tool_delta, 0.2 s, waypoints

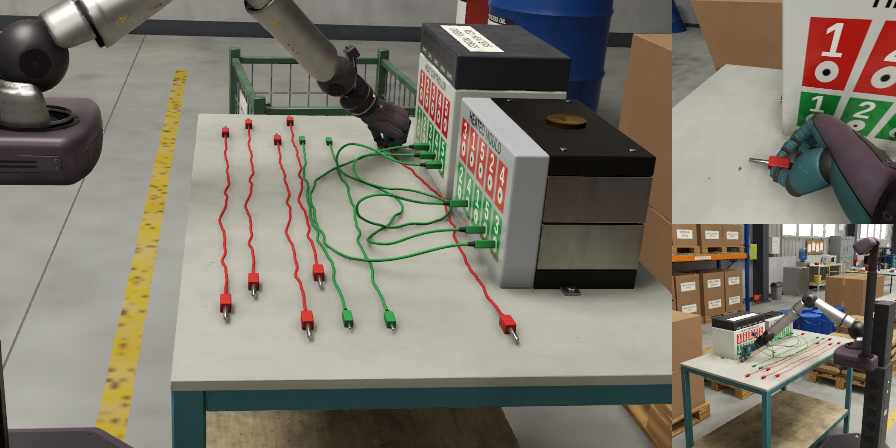R 133 561 1964, 0 82 57, 100 0 -1, 3, tips 16 32 124, 16 56 125, 6 44 68, -9 40 60, -21 40 54. Base. Camera 574, 2 36 93, 100 -5 0

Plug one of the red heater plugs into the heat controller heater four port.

R499500501500500500497t501526490i505475488m500500498r500500498l500499499
